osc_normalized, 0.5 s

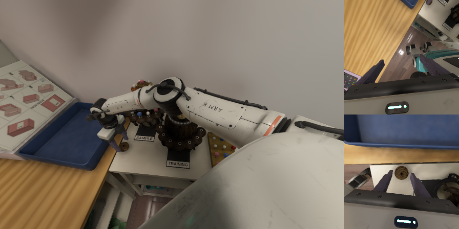R 566 -8 41, 0 0 -100, 65 -76 0, 64. L 208 309 511, 0 0 -100, 0 -100 0, 128. Base. Head -34 45. Camera 137 -45 601, 59 -39 -71, -56 -83 0

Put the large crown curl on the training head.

[-0.007, -0.011, -0.142, 0.000, 0.000, 0.000, 0.00, 0.000, 0.000, 0.000, 0.000, 0.000, 0.000, -1.00, 0.000, 0.000, 0.000, 0.000, 0.000]
